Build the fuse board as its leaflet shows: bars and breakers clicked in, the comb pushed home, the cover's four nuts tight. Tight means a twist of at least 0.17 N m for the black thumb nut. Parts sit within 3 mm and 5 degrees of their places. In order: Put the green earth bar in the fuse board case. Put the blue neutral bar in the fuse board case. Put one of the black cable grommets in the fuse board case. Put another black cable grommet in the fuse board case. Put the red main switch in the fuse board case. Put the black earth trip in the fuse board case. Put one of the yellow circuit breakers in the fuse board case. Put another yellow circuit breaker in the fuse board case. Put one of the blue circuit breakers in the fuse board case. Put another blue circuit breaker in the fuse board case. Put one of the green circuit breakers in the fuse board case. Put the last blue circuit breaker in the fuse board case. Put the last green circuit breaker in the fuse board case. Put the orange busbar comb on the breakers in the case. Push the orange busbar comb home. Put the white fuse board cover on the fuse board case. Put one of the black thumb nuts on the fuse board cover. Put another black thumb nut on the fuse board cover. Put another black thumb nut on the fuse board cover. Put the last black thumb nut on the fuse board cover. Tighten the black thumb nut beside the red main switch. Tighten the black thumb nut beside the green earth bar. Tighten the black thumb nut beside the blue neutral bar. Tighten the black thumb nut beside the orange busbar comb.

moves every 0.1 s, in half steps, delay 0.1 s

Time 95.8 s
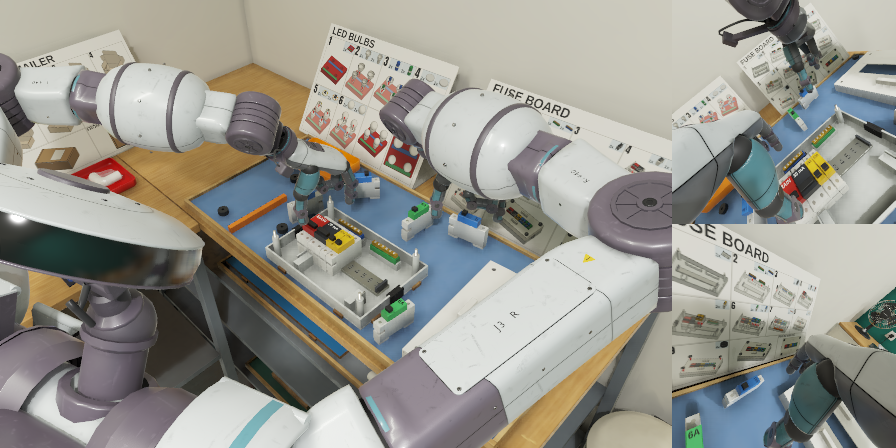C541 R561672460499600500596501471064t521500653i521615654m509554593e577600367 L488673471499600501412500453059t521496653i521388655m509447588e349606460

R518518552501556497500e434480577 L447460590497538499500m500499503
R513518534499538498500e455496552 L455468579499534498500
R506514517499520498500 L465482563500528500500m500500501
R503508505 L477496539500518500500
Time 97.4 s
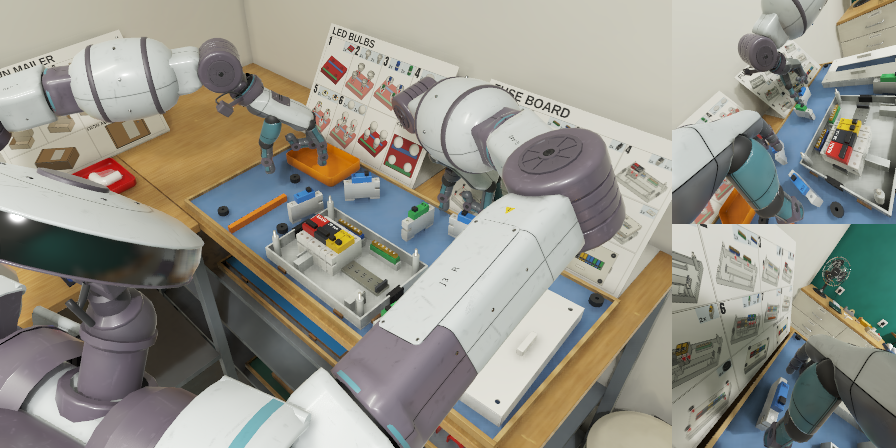C541 R564686470500600500578500438063t521501653i521615654m509554593e568605380 L475666493500600500401500484060t521497653i521387655m509446593e341612458

R500524500t500508500i500491500e499506503
R500510500t500510500i500490500
Rt500510500i500495500
Rt501504500i501494500m500500499
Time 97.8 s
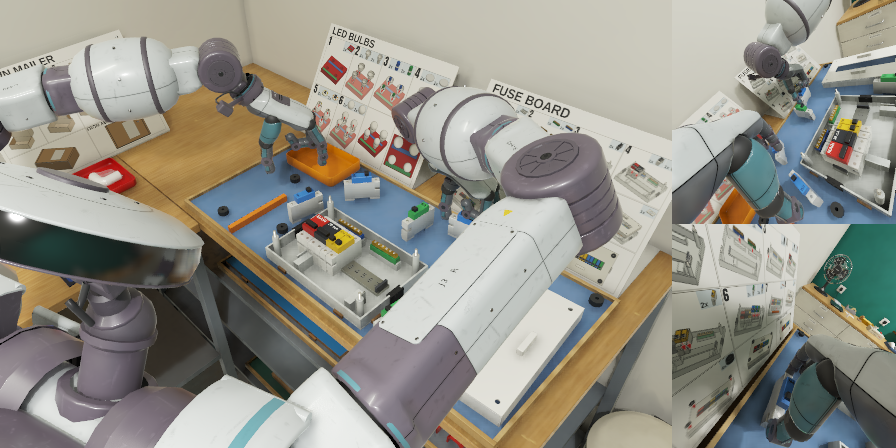C541 R564689470500600500578500438052t521508653i521607654m509554593e567606381 L475666492500600500401500484060t521497653i521387655m509446593e341612458

Rt501512500i502485500m500500496
Rt501521499i503476499
Rt501522499m500500496
Rt501526498i502474498m500500496
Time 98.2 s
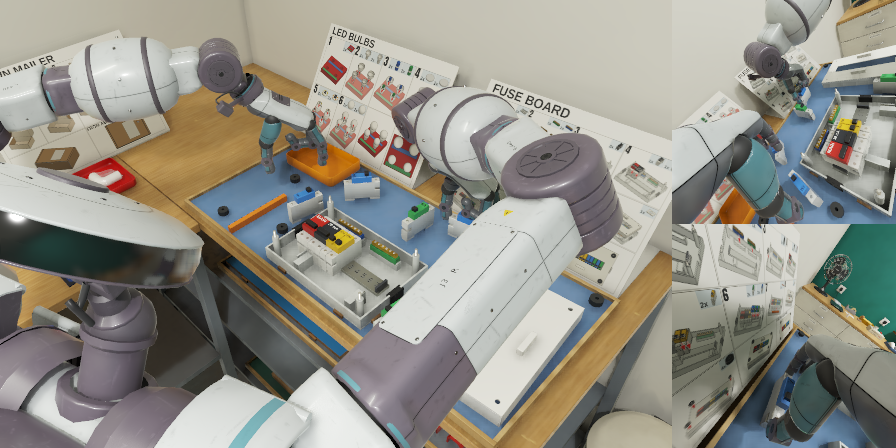C541 R564689470500600500578500438051t521509653i522605655m509554589e567606381 L475666492500600500401500484060t521497653i521387655m509446593e341612458

Rm500500496
Rm500500496
Rm500500496
R500496500
